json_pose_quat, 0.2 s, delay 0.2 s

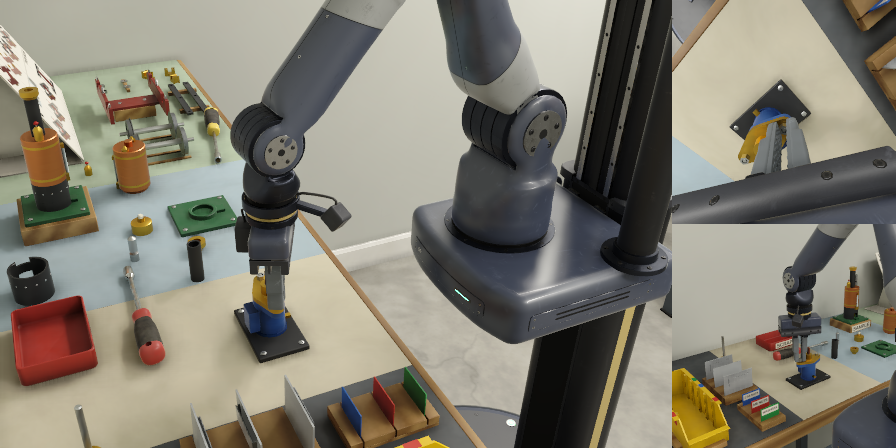R 430 32 944, 0 0 -100, 42 91 0, 9. Base. Camera 667 758 1519, -35 -78 -52, -91 40 0
{"arm": {"position": [0.430, 0.032, 0.944], "rotation": [0.002, -0.216, -0.976, 0.001], "gripper": 0.009}, "base": [0.000, 0.000, 0.000]}

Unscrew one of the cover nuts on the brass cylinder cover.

{"arm": {"rotation": [0.003, -0.032, -0.999, 0.001], "gripper": 0.019}}
